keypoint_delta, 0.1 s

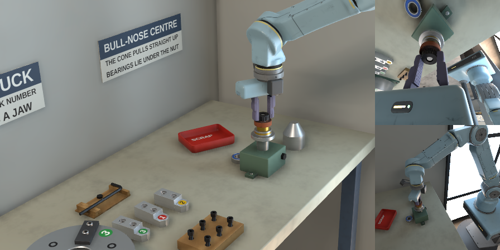R 168 535 1309, 0 100 0, 93 0 36, 28. Camera 680, -2 39 92, 100 5 0

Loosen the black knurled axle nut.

R503500500486500499515500501
